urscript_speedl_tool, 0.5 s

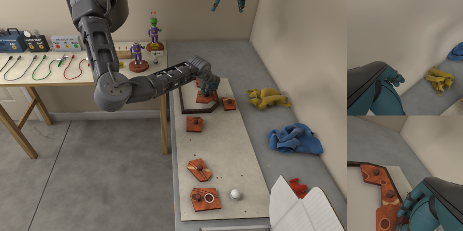R 160 663 816, -2 100 1, 73 0 68, 13, tips 15 28 124, 24 53 125, 6 58 125, -10 42 56. L 233 350 1005, 0 100 0, -100 0 6, 96, tips 15 12 123, 21 -106 124, 4 -106 125, -13 -107 122. Base. Camera 762, 0 71 71, 100 0 0

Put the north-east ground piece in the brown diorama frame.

speedl(in_tool([0.009, 0.021, 0.058, 0.00, 0.00, -0.18]), a=5) # right
rq_move(255) # right
set_thumb([0.000, 0.000, 0.000]) # right
set_index([0.000, 0.000, 0.000]) # right
set_middle([0.000, 0.000, 0.000]) # right
set_ring([0.000, 0.000, 0.000]) # right
speedl(in_tool([0.000, 0.000, 0.000, 0.00, 0.00, 0.00]), a=5) # left
rq_move(0) # left
set_thumb([0.000, 0.000, 0.000]) # left
set_index([0.000, 0.000, 0.000]) # left
set_middle([0.000, 0.000, 0.000]) # left
set_ring([0.000, 0.000, 0.000]) # left
set_base([0.000, 0.000, 0.000])
